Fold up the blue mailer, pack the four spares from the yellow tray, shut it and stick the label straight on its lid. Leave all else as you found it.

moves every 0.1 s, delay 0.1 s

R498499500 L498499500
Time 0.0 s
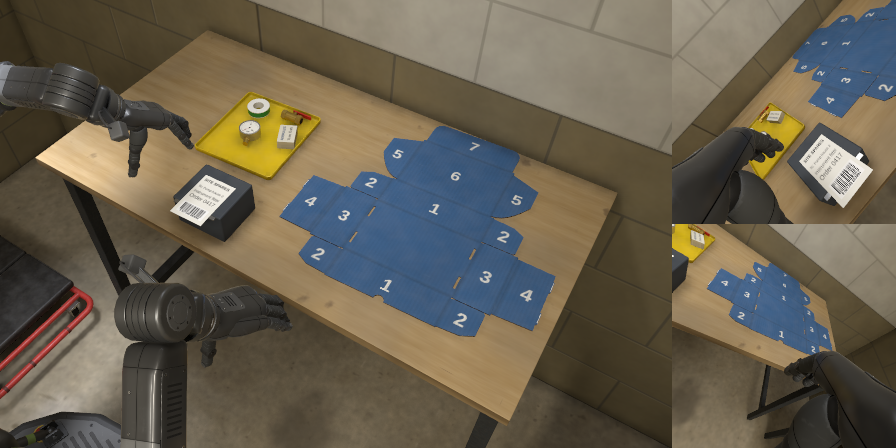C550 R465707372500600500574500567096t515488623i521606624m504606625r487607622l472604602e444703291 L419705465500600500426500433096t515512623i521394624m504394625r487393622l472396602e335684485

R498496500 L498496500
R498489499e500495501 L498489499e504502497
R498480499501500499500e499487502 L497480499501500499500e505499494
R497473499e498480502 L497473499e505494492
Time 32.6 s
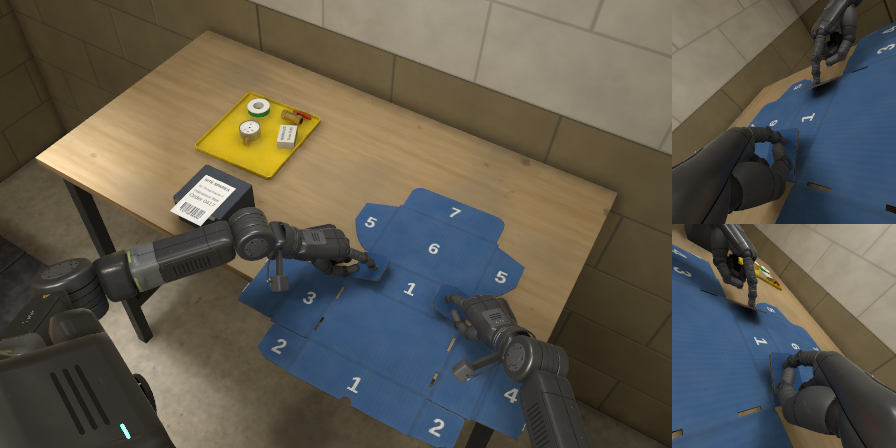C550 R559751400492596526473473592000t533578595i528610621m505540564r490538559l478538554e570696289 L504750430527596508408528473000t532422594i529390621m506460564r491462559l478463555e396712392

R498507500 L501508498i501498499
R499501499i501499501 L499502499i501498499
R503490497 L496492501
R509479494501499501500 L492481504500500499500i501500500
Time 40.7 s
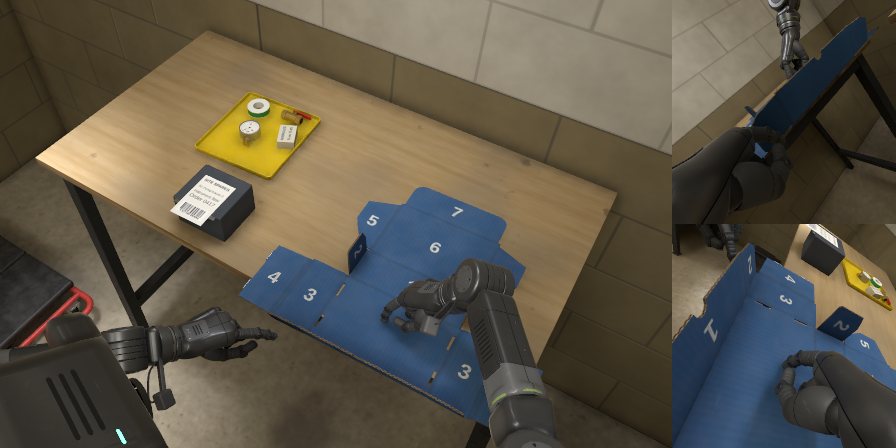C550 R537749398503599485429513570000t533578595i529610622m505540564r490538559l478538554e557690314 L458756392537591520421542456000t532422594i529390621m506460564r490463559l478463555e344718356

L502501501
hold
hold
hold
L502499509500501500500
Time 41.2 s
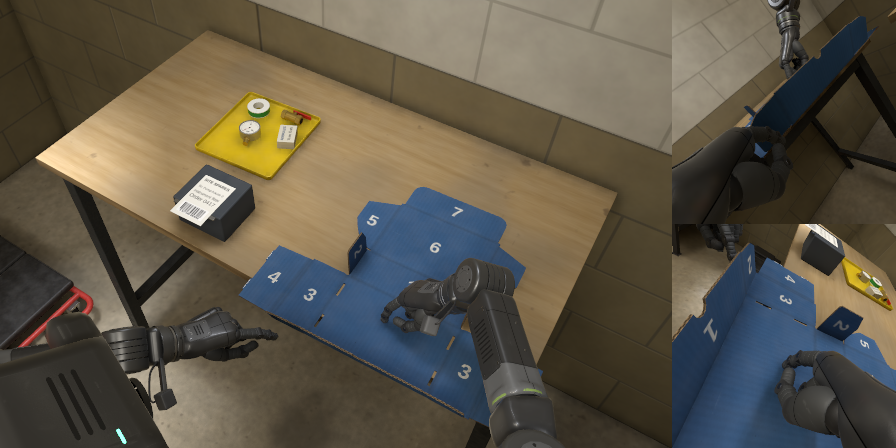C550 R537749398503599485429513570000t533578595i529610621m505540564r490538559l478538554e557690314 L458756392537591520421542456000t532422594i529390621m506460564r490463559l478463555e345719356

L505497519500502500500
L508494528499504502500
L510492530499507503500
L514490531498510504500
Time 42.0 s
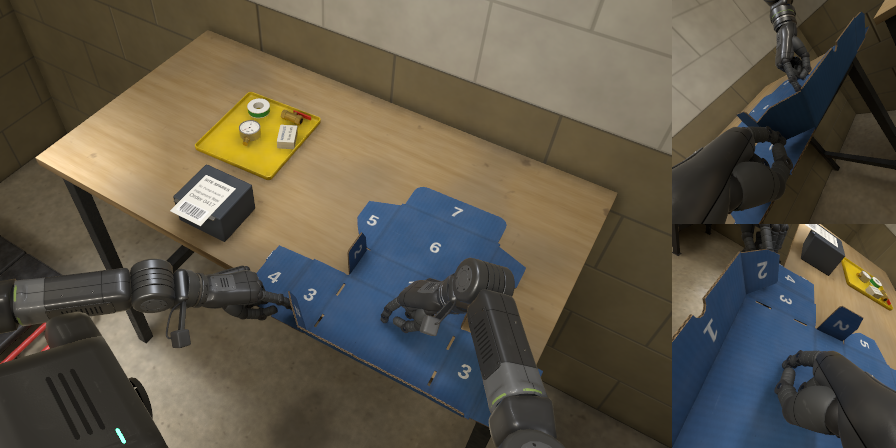C550 R537749398503599485429513570000t533578595i529610621m505540564r490538559l478538554e557690314 L467752410531594510409533474000t532422594i529391622m506460564r490463559l478463555e354706378

L534490513498523508500i500498499
L537492504499525508500
L536494497500527507500i500497499
L534497489501530506500
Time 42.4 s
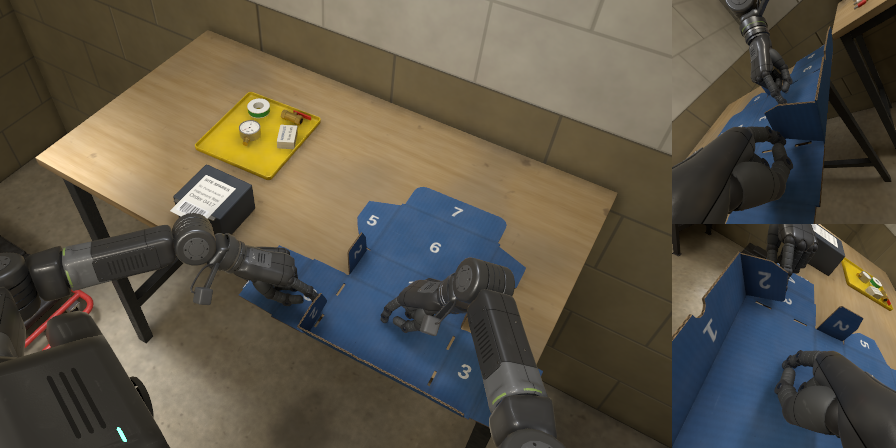C550 R537749398503599485429513569000t533578595i529609621m505540564r490538559l478538554e557690314 L480749414522598499403522504000t532422594i529391621m506460564r490463559l478463555e371705390

L529498485502533505500
Ri500495502 L522498483503534505500
L515498485503532506500
L508498488502521505500
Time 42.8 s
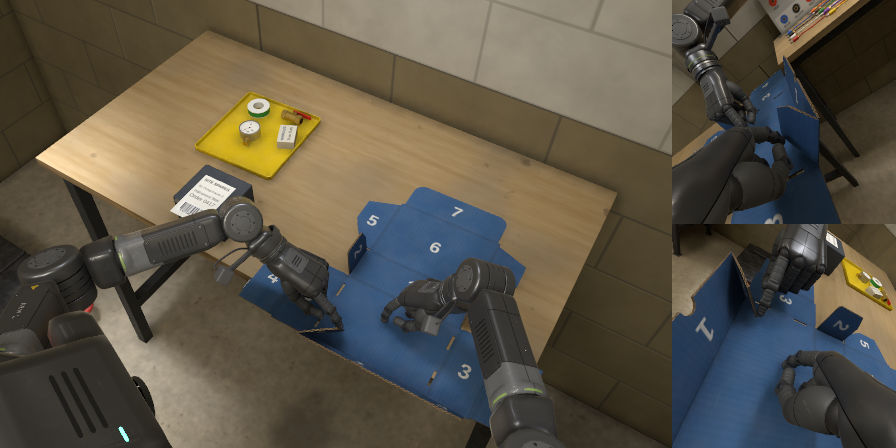C550 R537749398503599485429512569000t533578595i529610621m505540564r490538559l478538554e557690314 L490748409513599494412515546000t532422594i528389621m506460564r490463559l478463555e391706395

L502500492501509503500
Ri499494502 L498500499500500500500
L497499505500493498500
Ri499494502 L493500511498482496500i501500500
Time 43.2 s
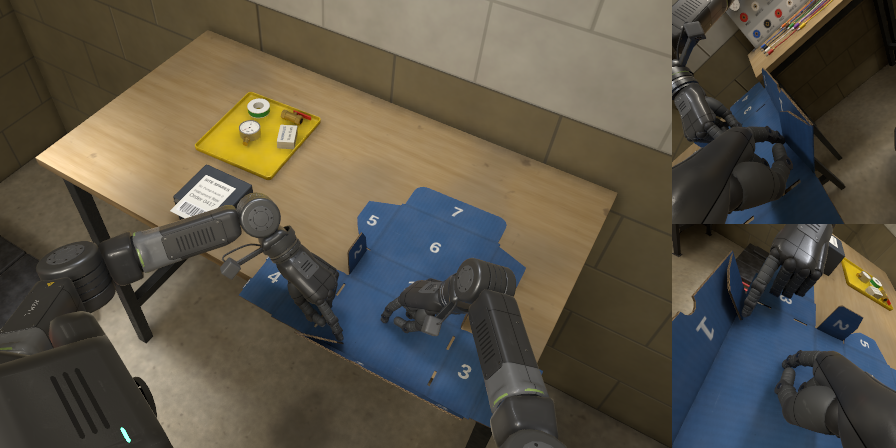C550 R537749398503599485429512569000t533578595i529610621m505540564r490538559l478538554e557690314 L491748407509599494418511556000t532422594i528389621m506460564r490463559l478463555e398705396

Ri499494502 L487501514497473494500
L479501516497467494500i501501501
R499509496i498494502 L473500515499466494500
R500504497 L472500510499471495500i500501500e452493488
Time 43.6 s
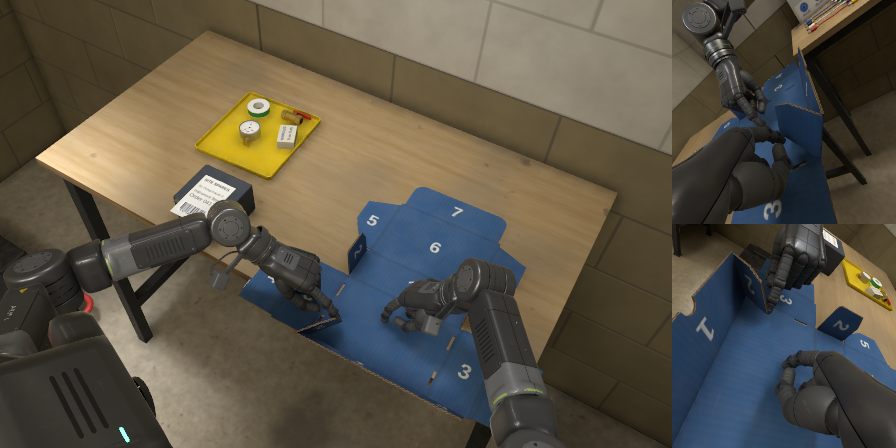C550 R537749398503599485429512569000t533578595i529610621m505540564r490538559l478538554e557690314 L485749412518598496404519523000t532422594i529389621m506460564r490463559l478463555e386707393

R500498498496500496500 L474500506500478495500
R501490500497501496500 L478498506500486497500
R504482497499502497500i500494502 L482494508500492501500
R514474483504507499500i501500500e524485474 L496481510500495507500
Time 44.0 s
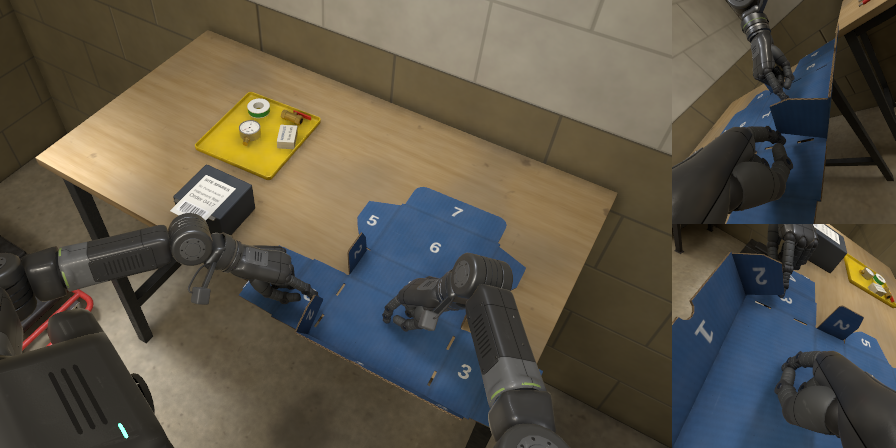C550 R537747398505598483430516569000t533578595i527605623m505540564r490538559l478538554e556689315 L476749416524597501403524496000t532422594i529390621m506460564r490463559l478463555e369705389

R525472464508514501500i501504499e541485446 L509469512501495513500
R530474449512518502500i501505498 L522463510501493516500
R527478443514519503500 L528465506501492517500
R520484440515520504500i500502499 L534474497500490515500
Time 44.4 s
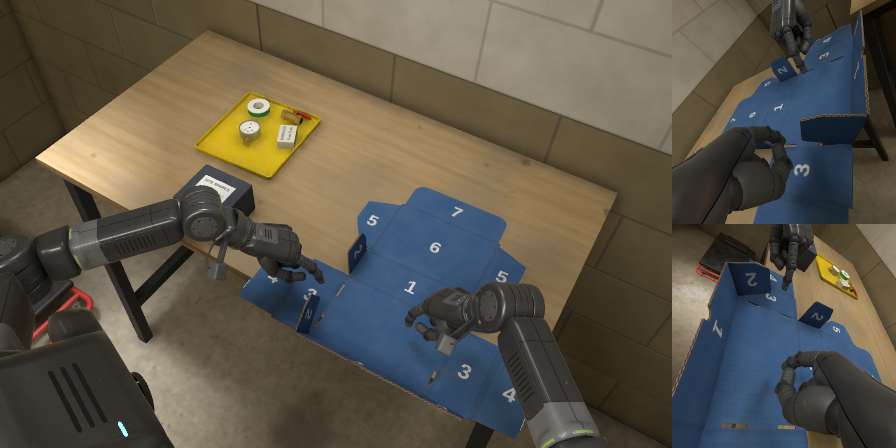C550 R546737385502600494444506583000t533578595i529608622m505540564r490538559l478538554e569683297 L479738421507600503401507488000t532422594i529390621m506460564r490463559l478463555e376699394

R511492437516520505500 L537484488500488512500
R502501434517520505500 L541493479500487510500
R495506433517519505500 L542496476501487508500
R492508441515516505500 L536499479501490506500
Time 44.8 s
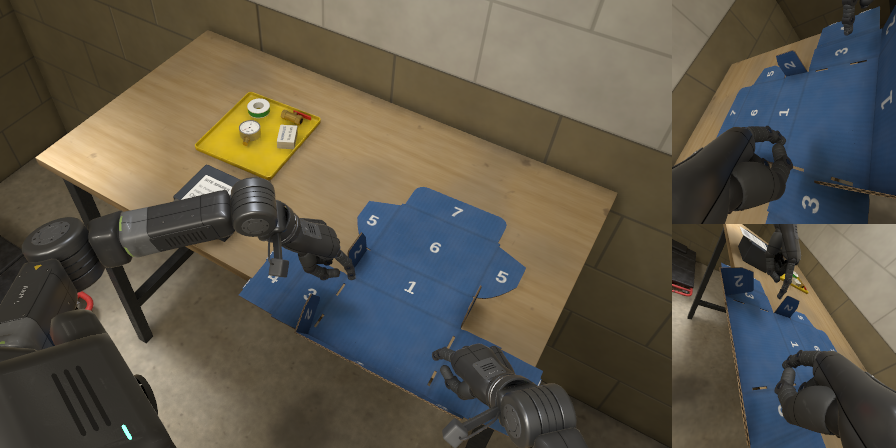C550 R550735361498599517469483593000t533578595i529610621m505540564r490538559l478538554e578683260 L493732416490600502404491472000t532422594i529390621m506460564r490463559l478463555e395696399

R492507452513513504500 L528501484501492505500
R493507460511512503500 L522503487500493504500e531496499
R494510468509510503500 L519505489500494503500
R496513476507508502500 L515509491500496502500
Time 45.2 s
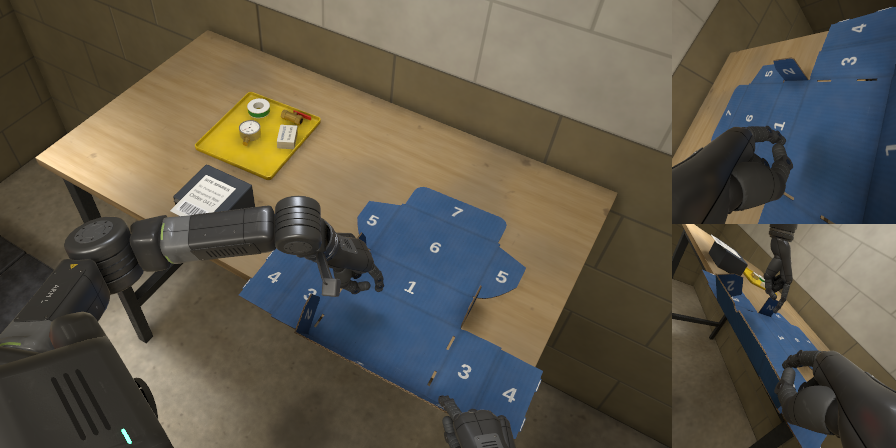C550 R548738343498594534487466593000t533578595i529610621m505540564r490538559l478538554e573681233 L505733410483599501409485461000t532422594i529390621m506460564r490463559l478463555e412695399

R498516482506506502500 L513511492500498501500
R499519487505505501500 L512515493500498501500
R502527496e496518498 L511521493
R505533507e499528507 L510525494
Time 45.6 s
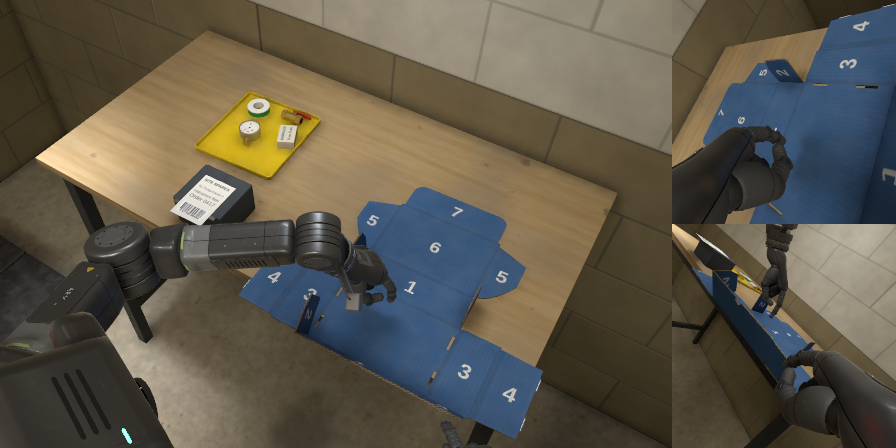C550 R547745336498591542496458591000t533578595i529610621m505540564r490538559l478538554e570681225 L510738407481598501411483458000t532422594i529390621m506460564r490463559l478463555e419696398

R508535514 L505519496
R508529516 L502508499
R505516510 L499500500500500500500
hold
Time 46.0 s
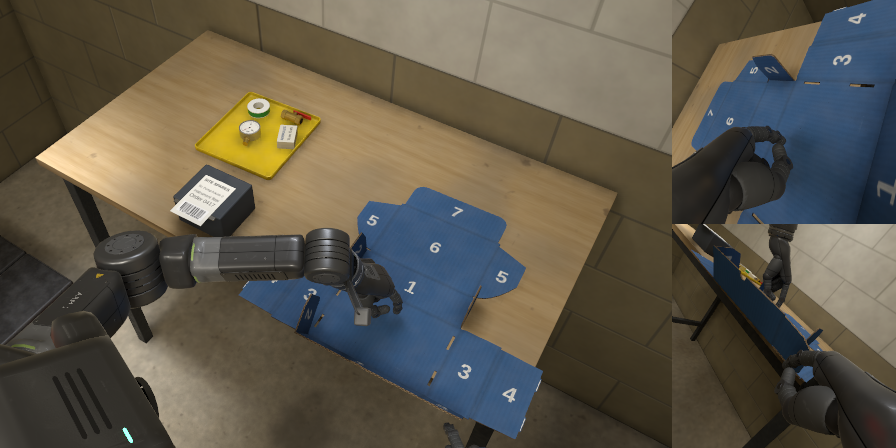C550 R551757341498591542496458591000t533578595i529610621m505540564r490538559l478538554e570691229 L513744405481598501411483458000t532422594i529390621m506460564r490463559l478463555e421699396

R499499500
hold
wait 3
R498499500 L497498500
hold
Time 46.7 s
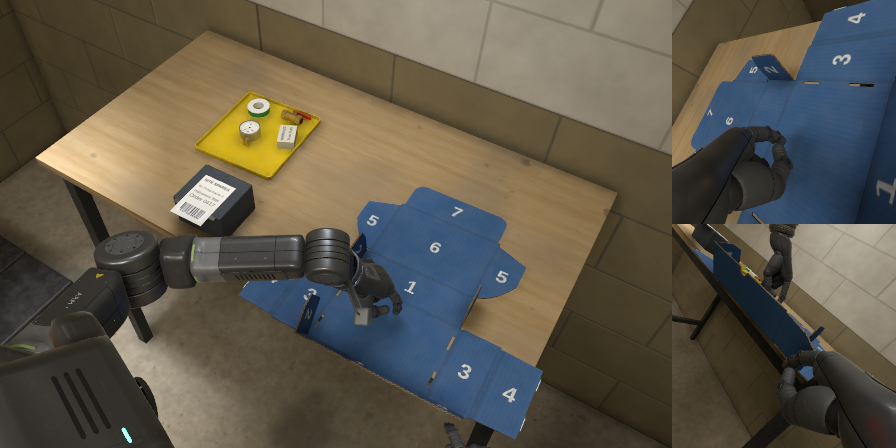C550 R551758342499591542496458591000t533578595i529610621m505540564r490538559l478538554e570693230 L513744405481598501411483458000t532422594i529390621m506460564r490463559l478463555e421699396

R498498500
hold
hold
R499499500
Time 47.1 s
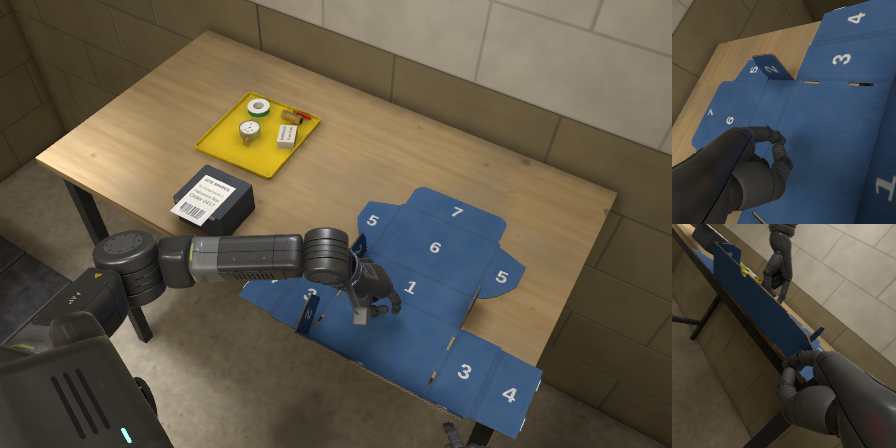C550 R551758342498591542496458591000t533578595i529610621m505540564r490538559l478538554e570693231 L512744405481598501411483458000t532422594i529390621m506460564r490463559l478463555e421699396

R500498502 L499504500
R503495505 L498512499
R507492510499499500500 L498516499
R509490513498497500500 L498513499
R511489515498495500500 L498508500
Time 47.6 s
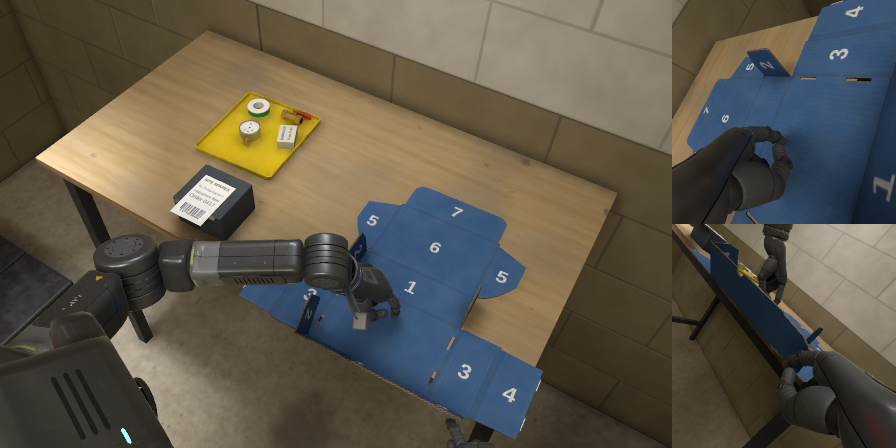C550 R553756344498591541495459591000t533578595i529610621m505540564r490538559l478538554e572691234 L512748405481598501411483458000t532422594i529391621m506460564r490463559l478463555e420701396

R510489516497494500500 L498509500
R509491516497494500500
R507491517497494500500
R507492517497494500500
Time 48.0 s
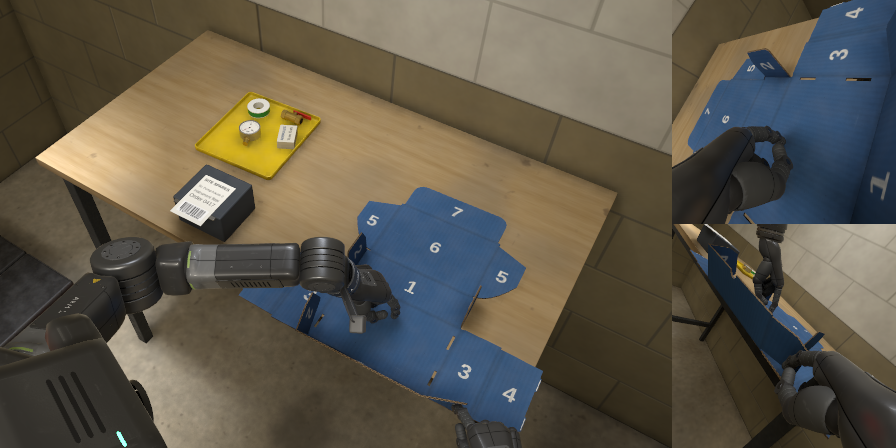C550 R556753349495592538489462592000t533578595i529608622m505540564r490538559l478538554e575685240 L512748405483599501410486458000t532422594i529391621m506460564r490463559l478463555e420702396

R505493518497492500500
R505494519496491499500i500502499 Li500500501
R506494519496490498500i500503499
R506494520495490498500e498463546 Li500499500
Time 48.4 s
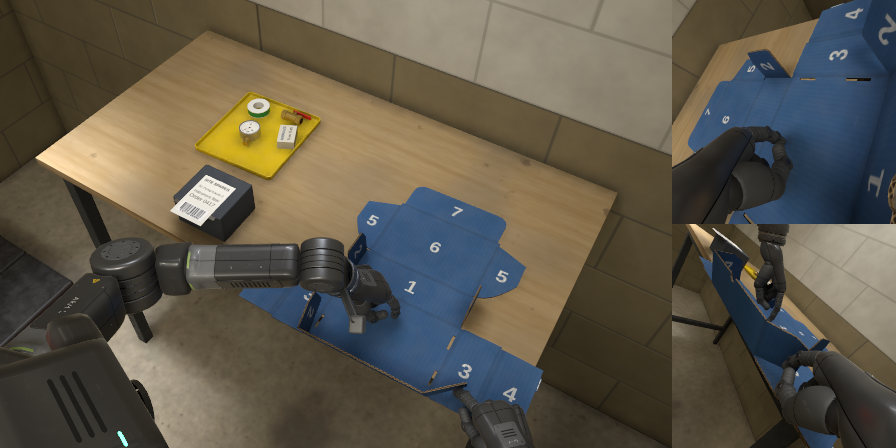C550 R558750356492594533477466591000t533578595i529608622m505540564r490538559l478538554e578666260 L512748405484599502410486458000t532422594i528391622m506460564r490463559l478463555e419702396

R502495525494486498500e494473549
R496496531492482497500e491481553 Li500498499e504499499
R490497533492477496500e487485557
R483496532493475496500e486494553 Li501498499
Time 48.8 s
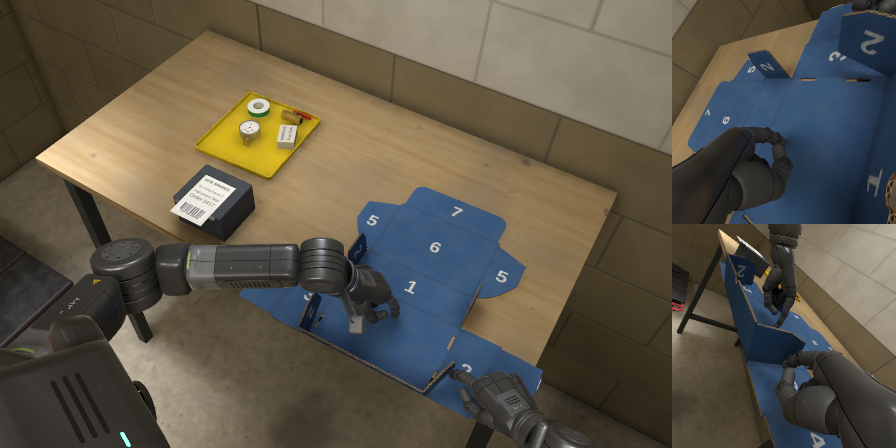C550 R559749364489596525461473588000t533578595i529610621m505540564r490538559l478538554e576659274 L512748405484599502410486458000t532422594i528391622m506460564r490463559l478463555e419702396

R477500526494471497500e486504547
R473498520496469497500e488511539 L498507500499500504500
R474498513496467496500e489515532 L498507500e505502498
R477499506496468494500i501501500e490516526 Le505500499
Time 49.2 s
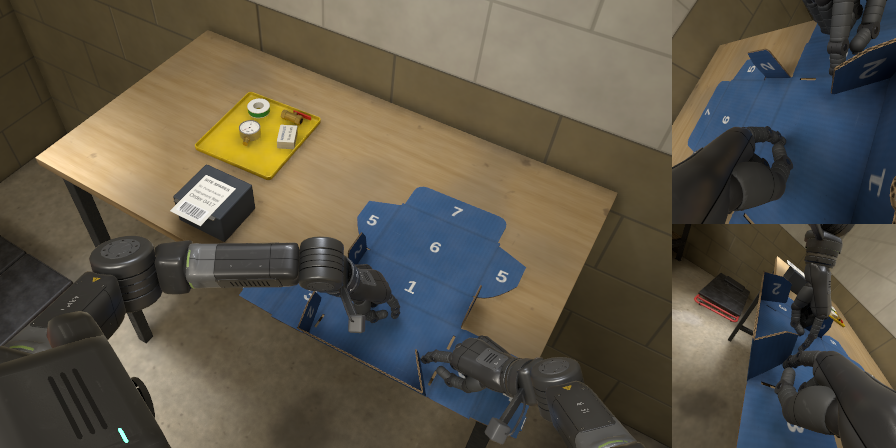C550 R551748375487598513429482568000t533578595i528610621m505540564r490538559l478538554e571659293 L512748405484599501410486458000t532422594i529391621m506460564r490463559l478463555e419701396

R484498502497476495500e493512517 Li500497499
R490500497498486497500e497507507
R497500498i501501500e500505501
R502499500500501500500e502504497
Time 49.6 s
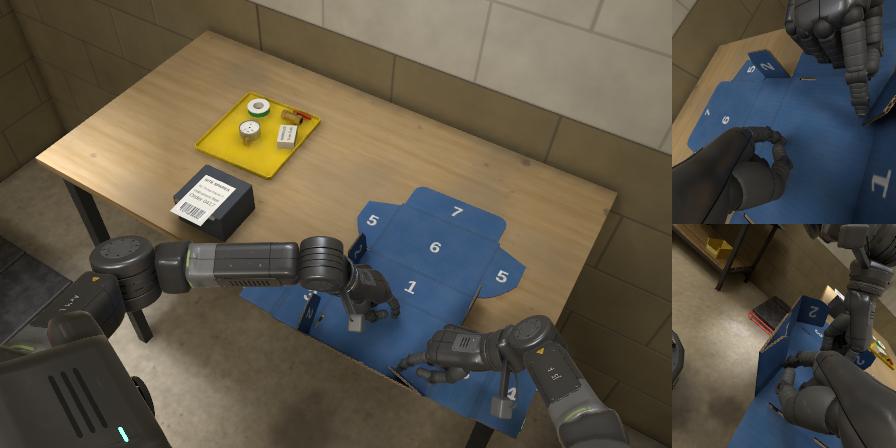C550 R544748376490599505410489542000t533578595i528611621m505540564r490538559l478538554e568664301 L512748405484599501410486458000t532422594i529391621m506460564r490463559l478463555e419701396

R509500501502513503500i501501499e510509481
R516500499503525505500i501501499e517512466
R523501493504533506500
R526500488504534505500i500498500
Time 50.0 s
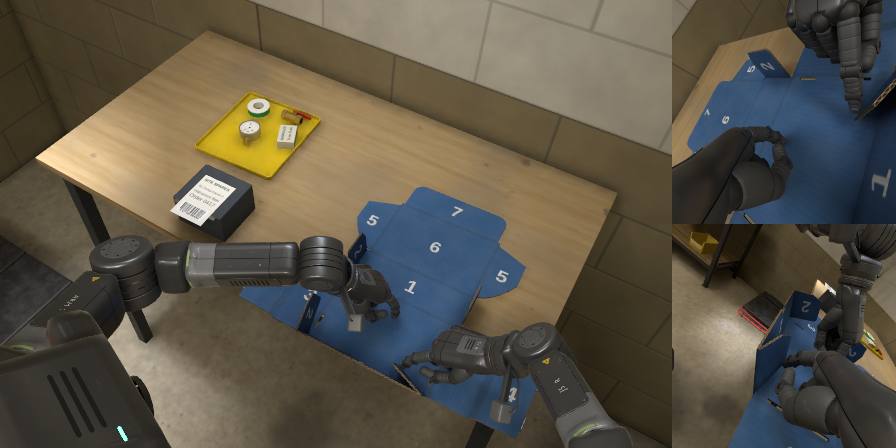C550 R547748376488599508417486554000t533578595i529612621m505540564r490538559l478538554e571667295 L512748405484599501410486459000t532422594i529391621m506460564r490463559l478463555e419701396

R525499483505531503500i500497501
R520500480504525503500i499498501
R517500480503517502500
R517498484501509500500 Li500497500
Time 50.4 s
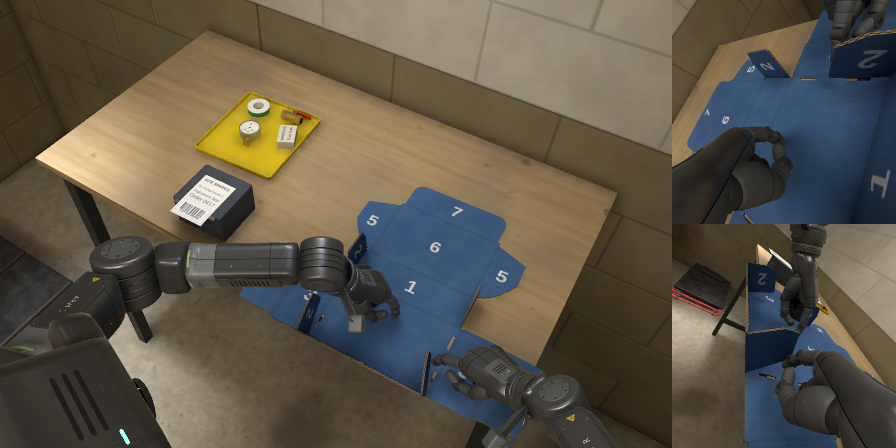C550 R556748370488598519447478582000t533578595i529610621m505540564r490538559l478538554e577667277 L512748405484599501410486458000t532422594i529390621m506460564r490463559l478463555e419701396

R516489492495502496500
R515478500488498493500e494469515 Li500497499
R513469507482495490500e489461528 Li500496498
R513467509479494489500e486465533
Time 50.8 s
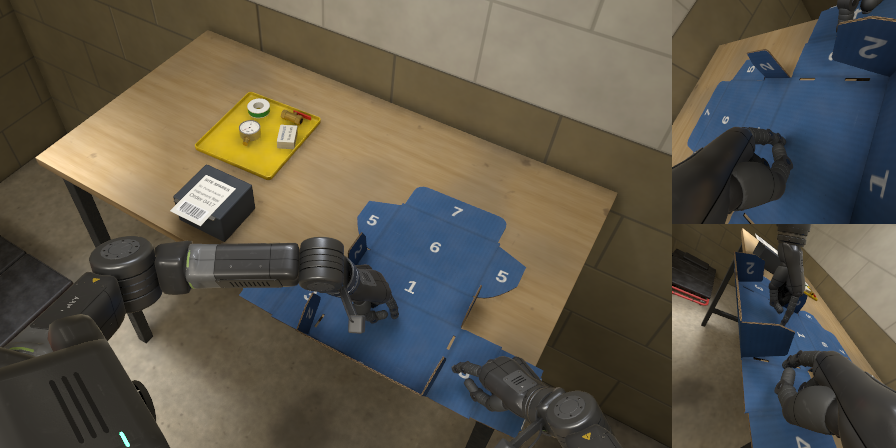C550 R563744366493599514452484586000t533578595i529610621m505540564r490538559l478538554e577661274 L512748405484599501410486458000t532422594i528390622m506460564r490463559l478463555e419701396

R509475507485496491500e489476524
Li500496498
R500498500498500499500 Li500496498
Li500497499
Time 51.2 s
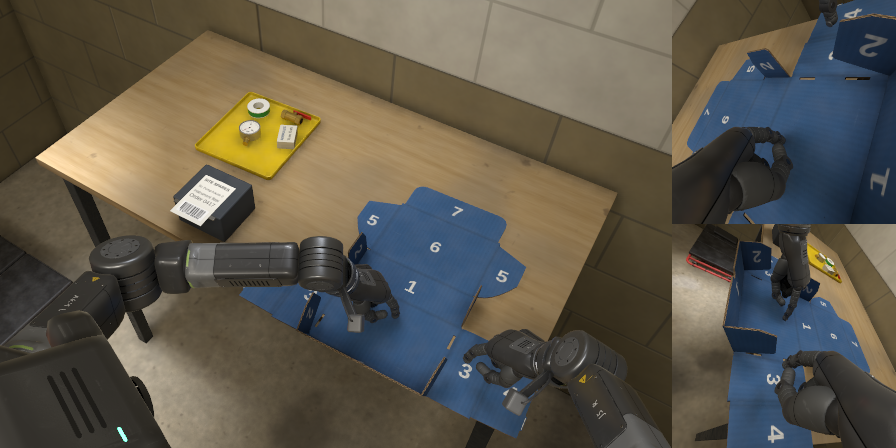C550 R567735367504600495447507585000t533578595i529610621m505540564r490538559l478538554e573651283 L512748405484599501410486459000t532422594i529389621m506460564r490463559l478463555e419701396

Li500499499
hold
R499500502501499500500
R497499504502498501500 Li501500500
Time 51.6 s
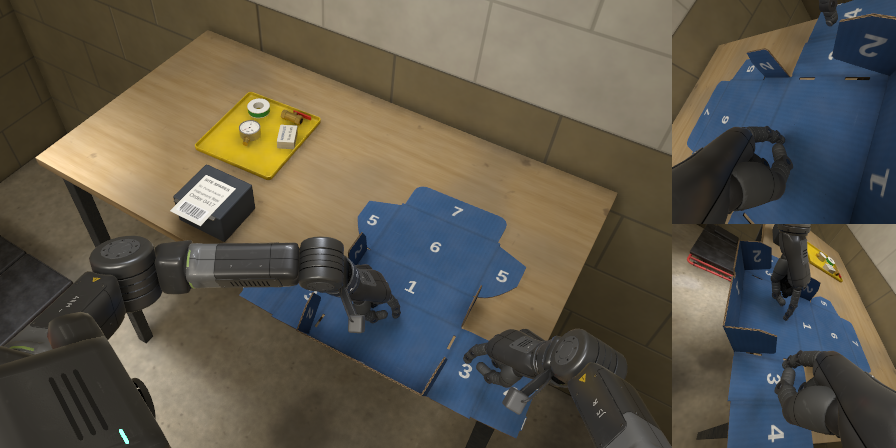C550 R567735367504600494447507585000t533578595i529610621m505540564r490538559l478538554e573651283 L512748405484599501410486458000t532422594i529388620m506460564r490463559l478463555e419701396

R494498506504498501500e500501502
R491496509506497502500e500501501
R489495512508495502500e501504500 Li500501501
R487495515510495503500e501505500
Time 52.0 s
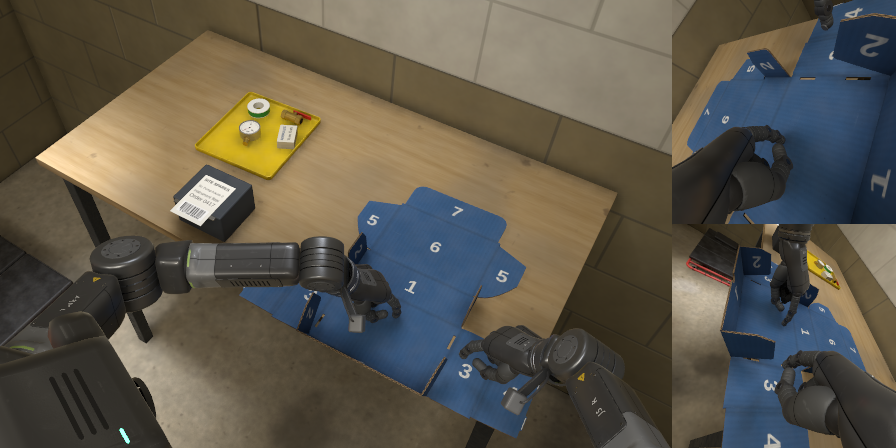C550 R565735370502600499445502583000t533578595i529610621m505540564r490538559l478538554e573651283 L512748405484599501410486458000t532422594i529389620m506460564r490463559l478463555e419701396

R487494517512495502500e501505500
R486493519514495502500e501506502 Li499501501
R485490522515495502500e502510502 Li500501501
R486488524517495502500e502511502
